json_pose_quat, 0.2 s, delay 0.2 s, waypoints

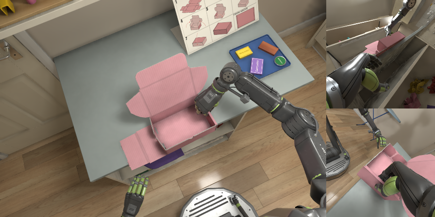R 510 -120 912, 1 1 -100, -23 97 1, 3, tips 17 32 124, 21 51 126, 3 49 123, -12 46 121, -27 49 109. L 374 251 761, 71 -53 -46, -23 44 -87, 65, tips 15 -7 124, 21 -86 125, 4 -87 125, -13 -87 122, -27 -89 109. Base. Camera 215 115 1867, 38 -8 -92, -40 -91 -9
{"right": {"position": [0.510, -0.120, 0.912], "rotation": [0.004, -0.117, 0.993, 0.004], "gripper": 0.003, "thumb": [0.017, 0.032, 0.124], "index": [0.021, 0.051, 0.126], "middle": [0.003, 0.049, 0.123], "ring": [-0.012, 0.046, 0.121], "little": [-0.027, 0.049, 0.109]}, "left": {"position": [0.374, 0.251, 0.761], "rotation": [0.282, -0.298, 0.801, -0.435], "gripper": 0.065, "thumb": [0.015, -0.007, 0.124], "index": [0.021, -0.086, 0.125], "middle": [0.004, -0.087, 0.125], "ring": [-0.013, -0.087, 0.122], "little": [-0.027, -0.089, 0.109]}, "base": [0.000, 0.000, 0.000]}

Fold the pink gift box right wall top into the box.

{"right": {"position": [0.508, -0.120, 0.911], "rotation": [0.002, -0.118, 0.993, 0.002], "gripper": 0.000, "thumb": [0.020, 0.073, 0.103], "index": [0.017, 0.022, 0.110], "middle": [0.005, 0.041, 0.119], "ring": [-0.011, 0.042, 0.119], "little": [-0.028, 0.048, 0.109]}, "left": {"position": [0.378, 0.248, 0.761], "rotation": [0.279, -0.299, 0.803, -0.434], "thumb": [0.015, -0.007, 0.125], "ring": [-0.013, -0.087, 0.121], "little": [-0.027, -0.089, 0.110]}, "base": [0.000, 0.000, 0.001]}
